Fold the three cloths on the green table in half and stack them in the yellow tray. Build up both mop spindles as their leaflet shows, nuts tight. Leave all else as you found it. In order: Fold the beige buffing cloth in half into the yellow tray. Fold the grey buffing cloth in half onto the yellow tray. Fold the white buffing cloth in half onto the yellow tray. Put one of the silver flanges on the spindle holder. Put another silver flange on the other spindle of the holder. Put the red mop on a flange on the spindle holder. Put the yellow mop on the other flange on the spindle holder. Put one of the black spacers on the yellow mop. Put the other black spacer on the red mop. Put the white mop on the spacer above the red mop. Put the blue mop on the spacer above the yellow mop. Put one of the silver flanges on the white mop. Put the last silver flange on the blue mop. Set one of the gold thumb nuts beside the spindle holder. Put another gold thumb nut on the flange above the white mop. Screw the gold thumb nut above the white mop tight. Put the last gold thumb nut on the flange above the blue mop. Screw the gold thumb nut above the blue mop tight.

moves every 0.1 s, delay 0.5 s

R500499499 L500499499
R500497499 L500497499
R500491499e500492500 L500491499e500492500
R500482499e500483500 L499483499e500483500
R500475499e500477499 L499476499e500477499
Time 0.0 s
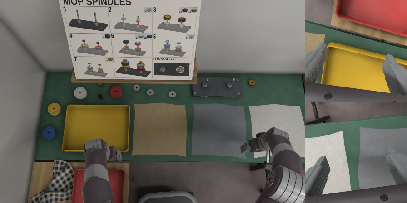C571 R606800297500600500400500492094e587692254 L451785285499600501400499493094e467685233

R499473499e499476498 L500473499e501477498
R499474499e499477498 L500474499e501477498
R500478499e500479500 L500478499e500478500
R500479499e500479500 L500479499e500479500
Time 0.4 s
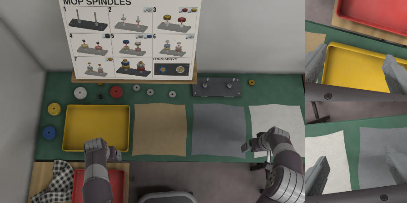C571 R606798297500600500400500492094e586691254 L451783286499600501400499493094e467684233

R500479499e500479500 L500479499e500479500
R500479499e500479500 L499479499e500479500
R500479499e500479501 L499479499e500479501
R500483499e501481503 L500483499e499480503
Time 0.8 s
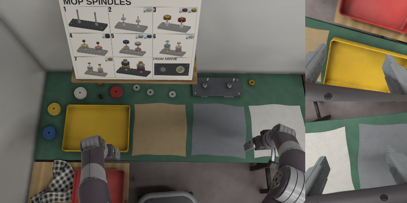C571 R606787297500600500400500492094e586681253 L451772285499600501400499493094e467674232

R499490499e501487503 L500491499e499487503
L500497499
R500499499
hold
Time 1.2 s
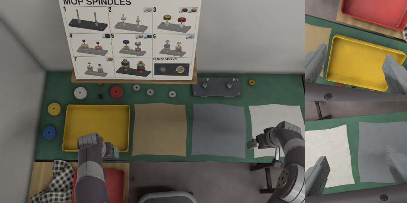C571 R607777297500600500400500493094e586670253 L451762285499600501400499493094e467663232

hold
hold
B506499500
B519496500
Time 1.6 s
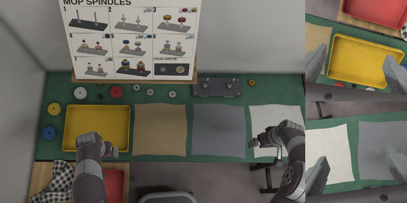C571 R606775297500600500400500492094e587667254 L451760286499600500400499493094e467660233

B535493500
B546491500
B548491500
B543491500
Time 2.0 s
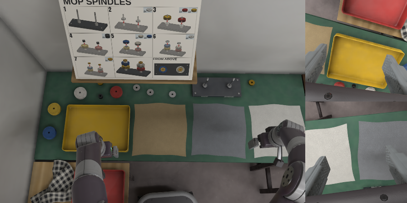C571 R606775297500600500400500493094e587667254 L451760286499600501400499493094e467660233

B530494500
B514497500
hold
hold
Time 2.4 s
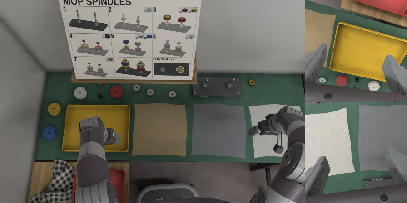C571 R609776316500600500400500492094e589667272 L453760304499600500400499493094e469660251

hold
hold
hold
hold
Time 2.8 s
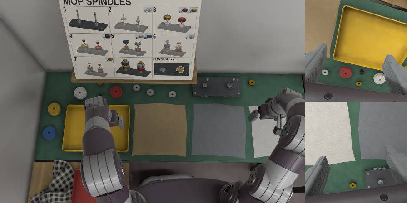C571 R610776324500600500400500493094e590667279 L455760312499600500400499493094e470660258

hold
hold
R496500499500498500500 L501501499500502500500
R492502500500496500497 L502504501500504500497
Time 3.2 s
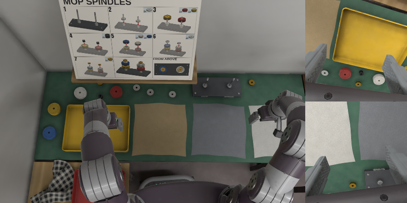C571 R610775323500600500400500492094e590667280 L454760311499600500400500493094e470660259

R486505500500493500500 L504508502500508500500
R481507500500490500496 L507510503500511500497
R476508500500488500500 L509513503500514500500
R472509499500486500500 L510515503500516500497
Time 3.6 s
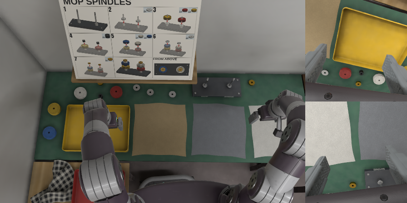C571 R609775323500600500400500492094e590667280 L455760311499600501400499494094e470660259

R469510499500484500500 L510516504501517500500
R469511500501484501495 L511516504501517499500
R470511499501484501500 L511516503500517499500
R470511499500485501497 L511516504500518500495
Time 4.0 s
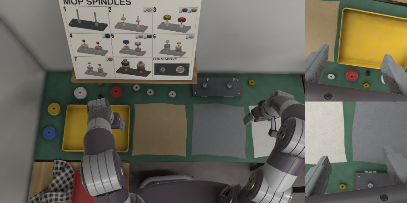C571 R603778323500600500402500481088e588667281 L457764313499600500400499506088e470661261

R470510500500485500500 L511516504500518500500
R470511500500485500497 L511516504500517500497
R470511499500484501500 L510516504501517499500
R470510500500484501497 L511516504501517499497
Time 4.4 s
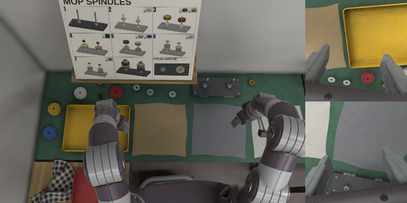C571 R589783324500600500410500457083e581669284 L462772315500600500406500533085e471665267

R470510500500484501500 L511516503500517500500
R470511500500485501497 L511516504500517500497
R470511500500485500500 L511516504500517500500
R470511500501484500497 L511516504501517500497
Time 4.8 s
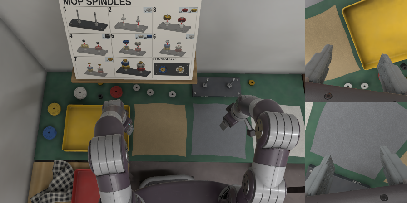C571 R576788324500600500422500438077e575671287 L467779317500600500417500556077e472668273

R470510500501484501500 L510516504501518499500
R470511499500485501497 L511516504501518499497
R470511500500485501500 L511516504500517500500
R470511500500484501497 L511516504500517500497
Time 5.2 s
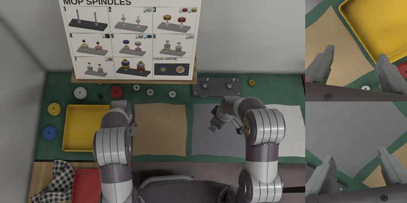C571 R565792324500600500436500424071e569673290 L471785319500600500432500573071e474671277

R470510500500484501500 L511516504500517500500
R471511500500485500497 L511516504501517500497
R470511500500485500500 L511516504501517499500
R471511500500485501500 L511516504500517499500
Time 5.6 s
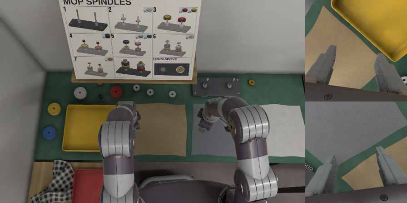C571 R551798324501600500457500410065e559678294 L476794321500600500455500589065e477677284

R473512500500486501500 L510517504500516500500
R477515500500488501497 L509519503500513500497
R483518500501491501500 L506521502501510500500
R489521499501494501500 L504523501501506500500
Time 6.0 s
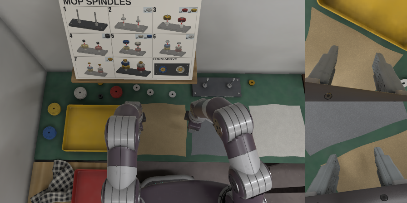C571 R538803325501600500479500402059e550683295 L481801323500600500479500598059e479683289

R495521499 L503522500500503500500
R499520499 L501520499
R501514499500500500500 L500514498
R501508499 L500508499
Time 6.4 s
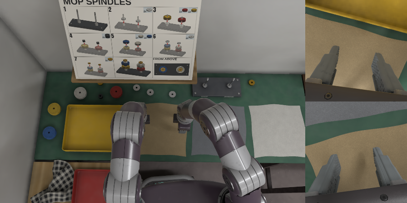C571 R529808325500600500495500400056e544687297 L484808325500600500497500600056e481688293

R500503499 L501503499
hold
L500499499
hold
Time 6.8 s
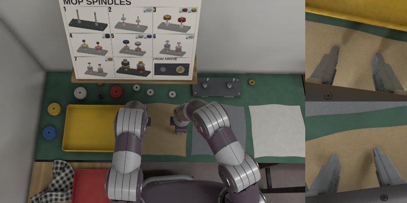C571 R527818325500600500499500400056e541696300 L485818325500600499501501600056e482697298

hold
hold
R501499499
L501498499
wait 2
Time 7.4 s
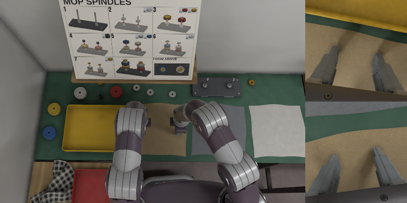C571 R527819325500600500499500400056e540697301 L485819325500600500501500600056e483697298

hold
L500500499
R500500498
R500501497 L500501500
R500503497 L500503501
R501503497 L500503501
R501502498 L501502501
R500501498 L501501500
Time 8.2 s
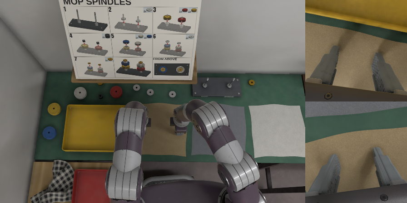C571 R527819325500600500499500400056e540697301 L485819325500600500501500600056e483697298

hold
hold
hold
hold
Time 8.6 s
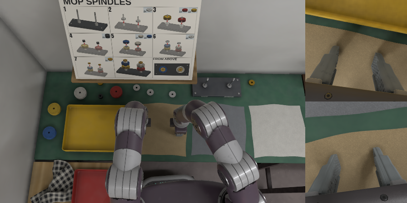C571 R527820324500600500499500400056e540698301 L485820326500600500501500600056e483698299

R501500499 L500500499
R501502499 L500501499
L500502499
R500502500 L500502500
R500502500 L501502499
R500502499 L501502499
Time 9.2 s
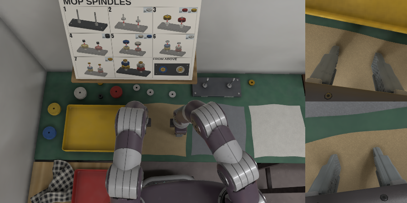C571 R527820324500600500499500400056e540698301 L485820326500600500501500600056e483699299

R500502499
R500502500
R501502500
R501502500500500500493 L500502499500500500493
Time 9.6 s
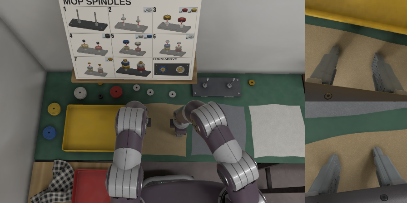C571 R527822324500600500499500400056e540699302 L485821326500600500501500600056e483700299

hold
hold
hold
R501502499500500500496 L500501499499500500496
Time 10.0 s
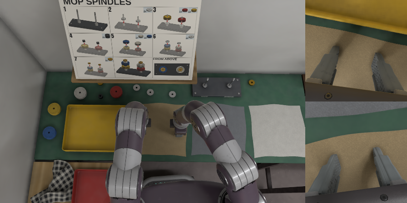C571 R527822324500600500499500400056e540699302 L485821326500600500501500600056e483700299

hold
L501502498
R501501498
R501502498500500500494 L500502498500500500495
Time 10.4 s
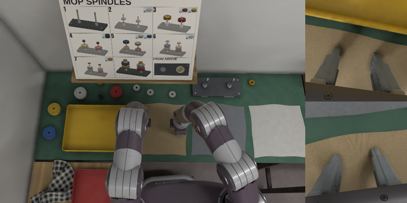C571 R527822324500600500499500400050e540700302 L485821326500600501501499600050e483700299

hold
L500501498
hold
R500501499500500500494 L500502498499500500494
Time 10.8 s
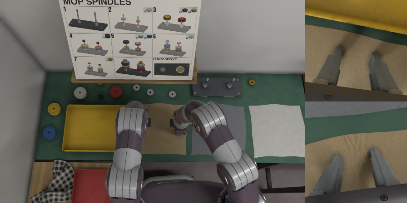C571 R527822324500600500499500400046e540699302 L485821326500600501501499600046e483700299

hold
R501502499
hold
R500502499500500500495 L500502498499500500496
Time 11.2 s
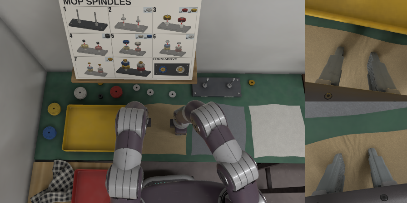C571 R527822324500600500499500400041e540699302 L485821326500600501501499600041e483700299

hold
hold
hold
R501501499500500500494 L500502497500500500494
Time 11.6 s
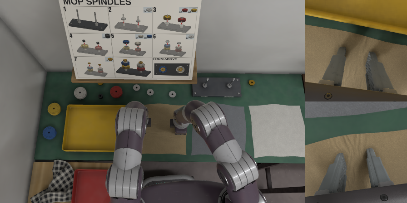C571 R527822324500600500499500400036e540699302 L485821326500600501501499600036e483700299

hold
R500502499
hold
R501502498500500500495 L500502498499500500496
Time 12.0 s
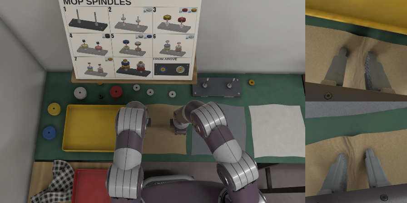C571 R527822324500600500499500400032e540699302 L485821326500600501501499600032e483700299

hold
hold
hold
R501502499500500500495 L500502498500500500494
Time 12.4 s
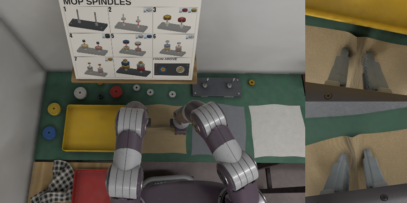C571 R527822324500600500499500400027e540699302 L485821326500600501501499600026e483700299

hold
hold
L500502498499500500500
R500502499500500500494 L500502498499500500495
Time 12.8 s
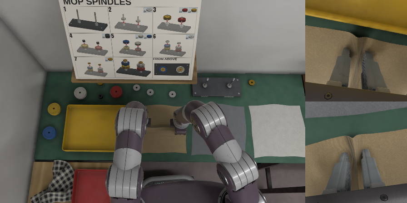C571 R527822324500600500499500400022e540699302 L485821326500600501501499600023e483700299

hold
hold
hold
R501501499500500500496 L501502498499500500496
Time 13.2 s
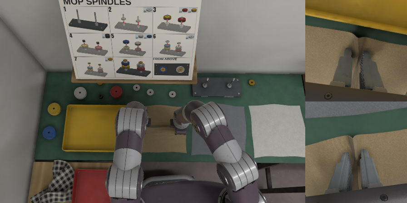C571 R527822324500600500499500400018e540699302 L485821326500600501501499600017e483700299

R501502499500500500504
hold
R500499499 L500499499500500500500
hold
hold
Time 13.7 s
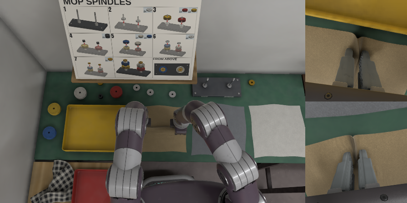C571 R527822324500600500499500400009e540699302 L485821326500600501501499600010e483700299

R501500499500500500506
hold
R500499499500500500497
hold
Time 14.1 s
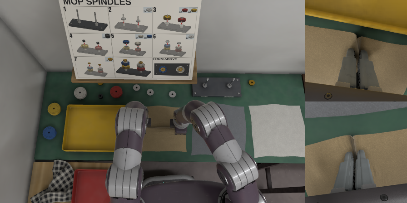C571 R527822324500600500499500400007e540699302 L485821326500600500501500600009e483700299

R500500500500500500495 L501500500500500500495
R501500500500500500495
hold
hold
